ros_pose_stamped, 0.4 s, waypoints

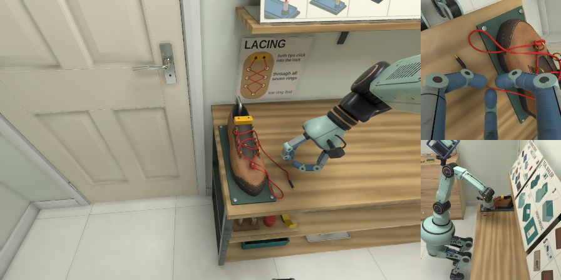R 391 -40 895, -6 52 -86, 80 54 27, 14, tips 0 -15 133, 13 8 132, -13 7 132. Base. Head -5 46. Camera 92 203 1305, 69 -6 -72, -8 -100 0
pose: {position: {x: 0.3906, y: -0.0400, z: 0.8946}, orientation: {x: -0.425, y: -0.864, z: -0.227, w: 0.144}}
gripper: {position: 0.0137}
thumb: {thumb_x: 0.0000, thumb_y: -0.0149, thumb_z: 0.1326}
index: {index_x: 0.0127, index_y: 0.0078, index_z: 0.1323}
middle: {middle_x: -0.0128, middle_y: 0.0073, middle_z: 0.1323}
base: {forward: 0.0000, left: 0.0000, turn_left: 0.000}
head: {pan: -0.082, tilt: 0.799}

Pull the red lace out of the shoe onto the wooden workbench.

pose: {position: {x: 0.4450, y: -0.0016, z: 0.9134}, orientation: {x: -0.384, y: -0.777, z: -0.419, w: 0.272}}
gripper: {position: 0.0141}
thumb: {thumb_x: 0.0000, thumb_y: -0.0148, thumb_z: 0.1324}
index: {index_x: 0.0127, index_y: 0.0074, index_z: 0.1324}
middle: {middle_x: -0.0126, middle_y: 0.0074, middle_z: 0.1323}
base: {forward: 0.0001, left: 0.0000, turn_left: 0.000}
head: {pan: -0.085, tilt: 0.799}
